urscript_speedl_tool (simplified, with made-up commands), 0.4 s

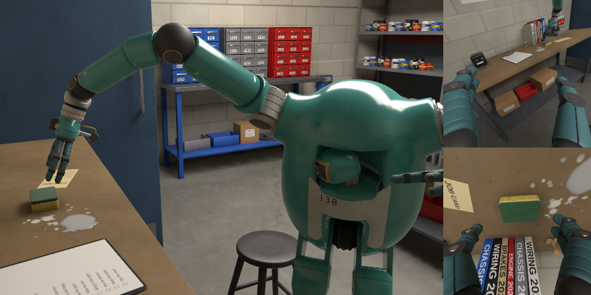R -453 351 1036, -38 91 -19, 44 0 -90, 118, tips 0 -68 145, 12 67 146, -12 67 146. L 341 259 684, -99 13 0, 3 29 96, 126, tips 0 75 145, 12 -74 147, -12 -74 147. Camera 446, 0 27 96, 100 1 0

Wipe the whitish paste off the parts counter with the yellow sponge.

right: speedl(in_tool([-0.006, 0.013, 0.084, -0.01, 0.00, -0.02]), a=5)
right: rq_move(17)
right: set_thumb([0.000, 0.000, 0.000])
right: set_index([0.000, 0.000, 0.000])
right: set_middle([0.000, 0.000, 0.000])
left: speedl(in_tool([0.000, 0.000, 0.000, 0.00, 0.00, 0.00]), a=5)
left: rq_move(0)
left: set_thumb([0.000, 0.000, 0.000])
left: set_index([0.000, 0.000, 0.000])
left: set_middle([0.000, 0.000, 0.000])
